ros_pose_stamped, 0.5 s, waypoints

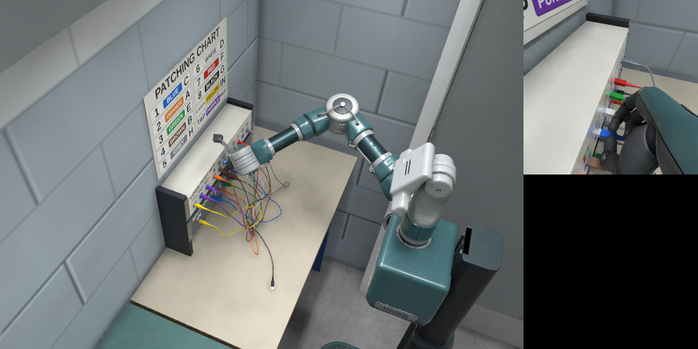R 648 -241 211, 51 -3 -86, -6 -100 0, 0, tips 17 36 106, 18 57 109, 6 45 63, -10 43 56, -22 42 51. Base. Camera 145 774 1345, 25 -65 -72, -92 -39 4
pose: {position: {x: 0.6482, y: -0.2411, z: 0.2108}, orientation: {x: 0.964, y: -0.031, z: 0.266, w: 0.006}}
gripper: {position: 0.0000}
thumb: {thumb_x: 0.0167, thumb_y: 0.0362, thumb_z: 0.1059}
index: {index_x: 0.0184, index_y: 0.0567, index_z: 0.1086}
middle: {middle_x: 0.0064, middle_y: 0.0450, middle_z: 0.0629}
ring: {ring_x: -0.0099, ring_y: 0.0431, ring_z: 0.0559}
little: {little_x: -0.0219, little_y: 0.0419, little_z: 0.0510}
base: {forward: 0.0000, left: 0.0000, turn_left: 0.000}

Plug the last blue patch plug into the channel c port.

pose: {position: {x: 0.6576, y: -0.2395, z: 0.2103}, orientation: {x: 0.963, y: -0.034, z: 0.268, w: 0.005}}
gripper: {position: 0.0002}
thumb: {thumb_x: 0.0221, thumb_y: 0.0580, thumb_z: 0.0918}
index: {index_x: 0.0234, index_y: 0.0366, index_z: 0.0943}
middle: {middle_x: 0.0064, middle_y: 0.0450, middle_z: 0.0620}
ring: {ring_x: -0.0101, ring_y: 0.0428, ring_z: 0.0553}
little: {little_x: -0.0211, little_y: 0.0407, little_z: 0.0522}
base: {forward: -0.0001, left: 0.0000, turn_left: 0.000}
